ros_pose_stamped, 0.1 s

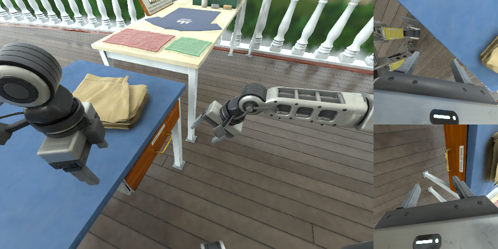R 452 -121 839, 26 44 -86, 41 76 51, 80. L 320 159 951, 0 0 -100, 100 -1 0, 80. Base. Head -8 48. Camera 118 -11 1266, 66 -9 -74, -14 -99 0
right_pose: {position: {x: 0.4519, y: -0.1210, z: 0.8394}, orientation: {x: 0.237, y: 0.935, z: 0.252, w: 0.072}}
right_gripper: {position: 0.0800}
left_pose: {position: {x: 0.3205, y: 0.1590, z: 0.9512}, orientation: {x: 0.709, y: 0.705, z: -0.001, w: 0.000}}
left_gripper: {position: 0.0799}
base: {forward: 0.0000, left: 0.0000, turn_left: 0.000}
head: {pan: -0.141, tilt: 0.838}

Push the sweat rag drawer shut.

finished: true
